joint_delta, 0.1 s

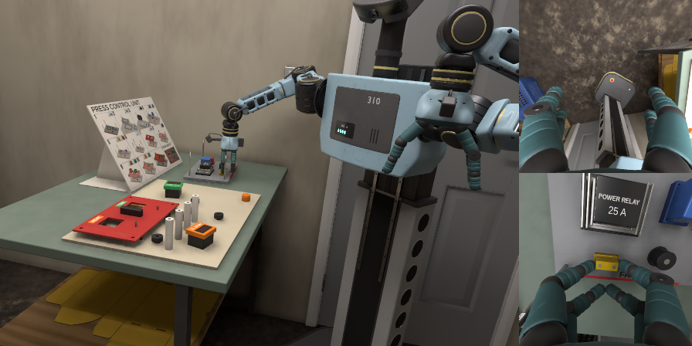R joints 76 136 -104 120 -97 65 -72, 145 -561 840, -3 -5 -100, -54 -84 6, 29, tips 18 -20 130, 19 24 131, -19 7 126, -19 -8 127. L joints 129 85 -96 133 -63 111 -9, 301 300 1092, 0 0 -100, 48 -88 0, 112, tips 19 66 131, 19 -66 131, -19 -66 131, -19 66 131. Torso joints 671. Base. Camera 896 601 1237, -59 -76 -28, -80 59 9

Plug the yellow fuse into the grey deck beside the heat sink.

R500500500501499499501513t500493501i500505500m500515503r500486503 B500500500
